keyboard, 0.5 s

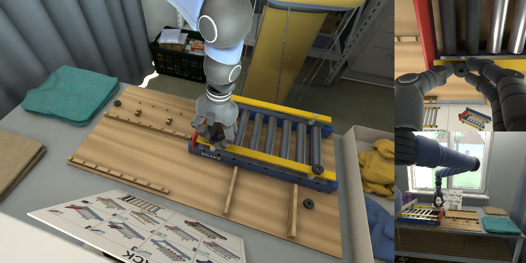R 52 517 351, 0 100 0, 92 0 -39, 19, tips 0 -22 176, 15 20 178, -15 19 178. Base. Camera 653, 0 81 59, 100 0 0

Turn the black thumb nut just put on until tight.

> d2 w1 e51 x15 thumb 0 2 0 index 0 -1 0 middle 0 -3 -1
